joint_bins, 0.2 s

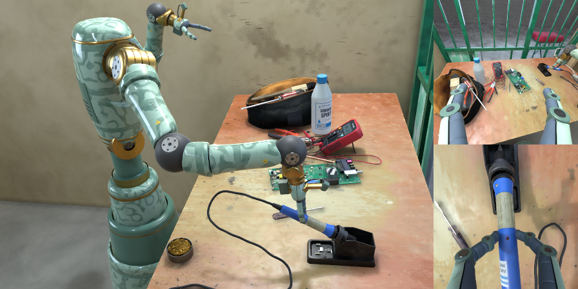R joints -18 59 39 72 56 -85 100, 218 -591 109, 9 -12 -99, -70 -71 2, 14, tips 0 -11 96, 0 14 96. L joints 47 27 -19 142 -115 83 -73, 338 12 396, 48 -79 -37, -85 -52 2, 83, tips 0 50 96, 0 -49 97. Torso joints 403. Camera -266 -1132 734, 40 76 -50, 85 -52 -11

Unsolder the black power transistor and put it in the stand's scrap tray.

128 128 128 128 128 128 128 55 128 122 130 128 137 131 128 128 128 128 128 128 128 255 128 128 128 128 128 128 128
